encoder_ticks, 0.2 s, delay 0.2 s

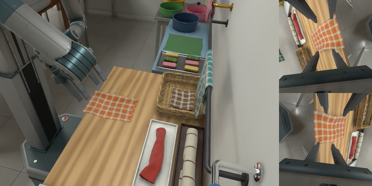R joints 64 9 -146 133 12 -107 67, 335 -126 900, 58 -7 -81, 80 -15 59, 49. L joints 0 22 -66 127 -24 -80 -37, 372 6 912, 65 -21 -73, -71 18 -68, 54. Torso joints 928. Base. Camera 766 -798 1616, -17 73 -67, 97 25 3
2774,2156,389,3561,2182,836,2816,49,2050,2293,1298,3494,1774,1143,1627,54,928,0,0,2048

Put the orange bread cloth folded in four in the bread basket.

2670,2212,365,3496,1952,803,2662,52,1961,2212,1275,3388,1572,1152,1758,58,929,0,0,2048
